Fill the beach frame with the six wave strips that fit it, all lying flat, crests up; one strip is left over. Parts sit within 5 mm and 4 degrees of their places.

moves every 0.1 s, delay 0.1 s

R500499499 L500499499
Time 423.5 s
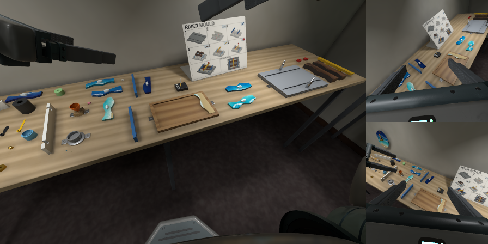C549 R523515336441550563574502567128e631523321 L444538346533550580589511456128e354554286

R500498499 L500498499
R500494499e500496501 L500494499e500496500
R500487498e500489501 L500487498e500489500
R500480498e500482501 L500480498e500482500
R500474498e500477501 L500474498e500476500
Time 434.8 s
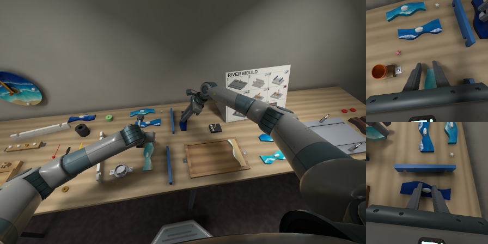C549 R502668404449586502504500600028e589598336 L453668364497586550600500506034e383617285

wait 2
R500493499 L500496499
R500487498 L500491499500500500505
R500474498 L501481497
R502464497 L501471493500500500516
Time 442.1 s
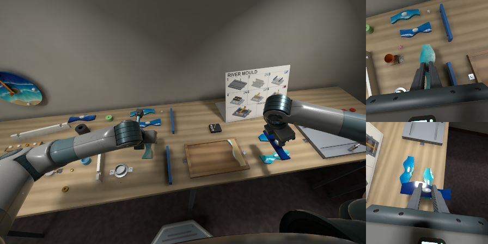C549 R613639342550586508516500401028e652575294 L461645350499587548600500503012e380603296

L537481542500517500500e522479530
L534489539501517499500e520482524
L526494530501514499500
L518497521501510499500
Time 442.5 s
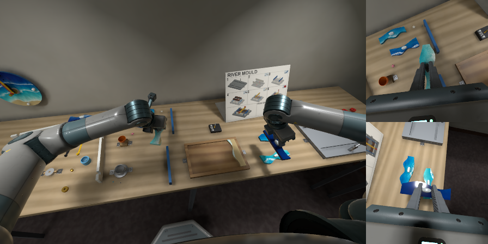C549 R613639341550586508516500401028e652575293 L473639364507588547599500485012e388596306

L510499510
L504499504
hold
hold
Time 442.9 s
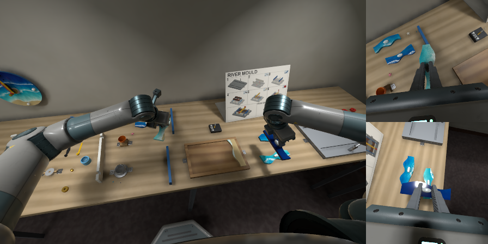C549 R613639341550586508516500401028e652575293 L477639368511588547598500478012e390594309

hold
hold
hold
L498499498
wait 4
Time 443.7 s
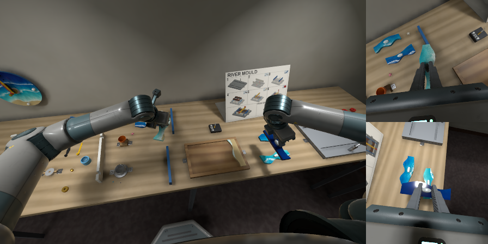C549 R613639342550586508516500401028e652575293 L476639368511587547598500478012e390594309

B501502500
B502507500
B504515500
B507523499
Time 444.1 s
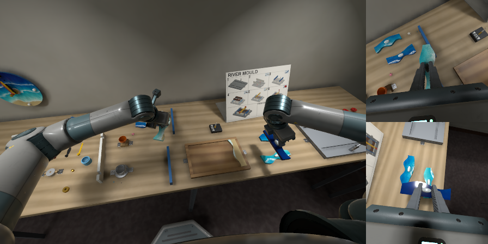C549 R612639342550586508516500401028e652575293 L476639368510588547598500478012e390594308

R496497499500500499500 B509530499
B511537500
B513543500
B515549499
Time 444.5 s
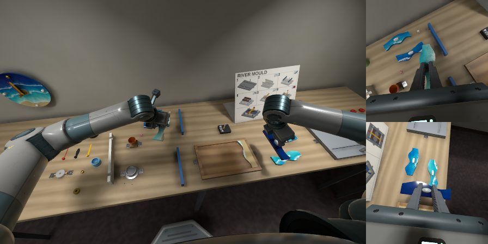C549 R612639342550586508516499401028e654575294 L476639368511587547598500478012e391594308

B516554499
B517558499
B518561499
B519564499
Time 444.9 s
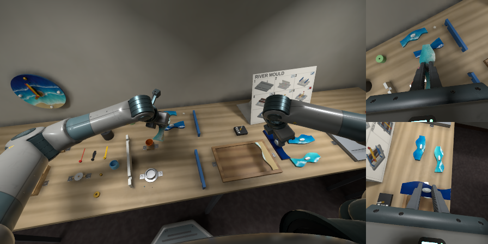C549 R612639342550586508516499401028e655575293 L476639368511587547598500478012e393594308

B520566499
B520567499
B520567499
B520566499
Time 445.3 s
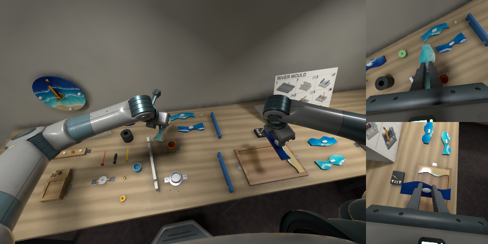C549 R613639342550586508516499401028e656575293 L476639368511588547598500478012e394594308

B519564499
B518561499
B517558500
B516553500
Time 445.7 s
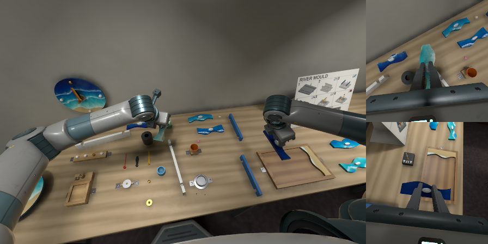C549 R613639341550586508516499401028e656575293 L477639368511587547598499478012e394594308

B514548499
B513542499
B511536499
B509528500
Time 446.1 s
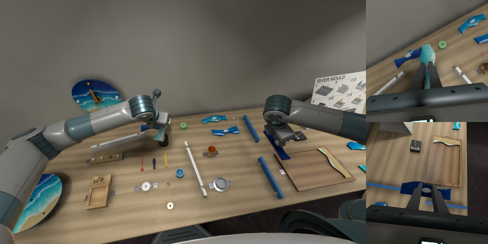C549 R613639341551586508516499401028e655575293 L477639368511587547598499478012e393594308

B506521500
B504514500
hold
hold
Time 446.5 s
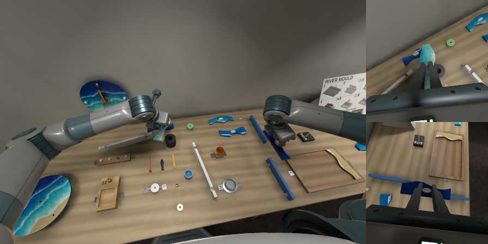C549 R613639341551586508516499401028e653575293 L477639368511587547598499478012e391594308

hold
hold
hold
hold
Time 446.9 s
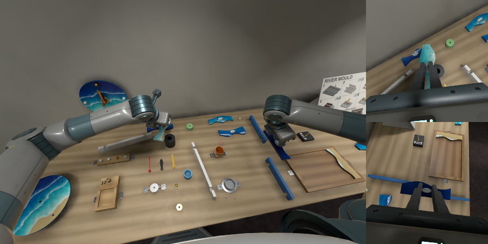C549 R613639342550586508516499401028e652575294 L476639368511588547598500478012e390594309

hold
hold
hold
R506499495
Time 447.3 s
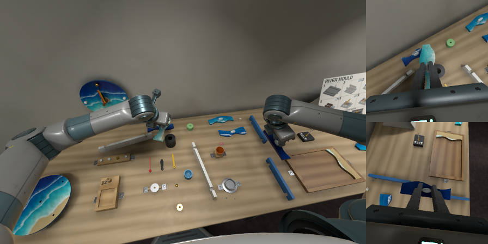C549 R613639342550586508516499401028e652575294 L476639368511587547598500478012e390594308

R513500491
R527502483
R540504475
R554506468
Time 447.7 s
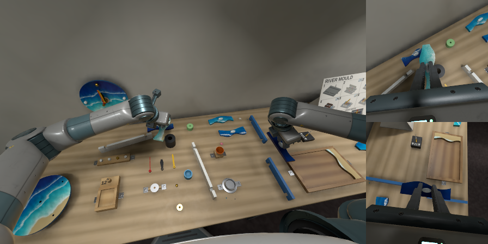C549 R619640338550586508516499401028e655573289 L476639368511588547598500478012e390594308

R561509463
R561516464
R554524467501499500500
R542533474
